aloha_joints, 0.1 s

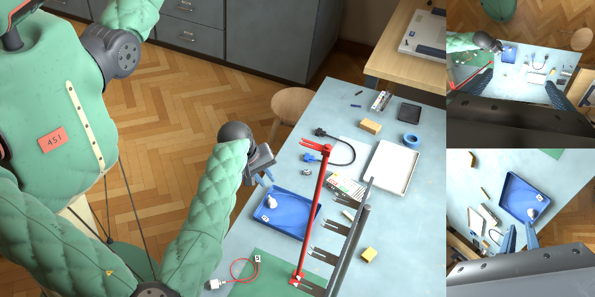R joints 84 5 -97 114 -124 73 159, 545 307 163, 31 34 -89, -62 -63 -46, 20. L joints 3 120 29 114 131 -103 36, 502 450 669, 0 0 -100, 0 100 0, 110. Torso joints 690. Camera 881 -430 1085, -39 59 -71, 84 54 0
[0.057, 2.090, 0.511, 1.988, 2.289, -1.803, 0.631, 1.00, 1.474, 0.079, -1.701, 1.989, -2.161, 1.274, 2.781, 0.18, 0.690]

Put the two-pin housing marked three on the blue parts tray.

done
